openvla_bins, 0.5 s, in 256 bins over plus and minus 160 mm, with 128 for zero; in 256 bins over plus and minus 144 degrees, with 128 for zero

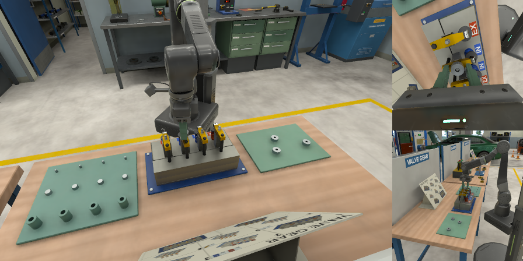R -38 2 630, 1 78 63, -1 -63 78, 37. Base. Camera 561, -1 -78 -63

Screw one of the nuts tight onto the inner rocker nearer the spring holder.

128 128 127 128 90 97 0 128 128 128
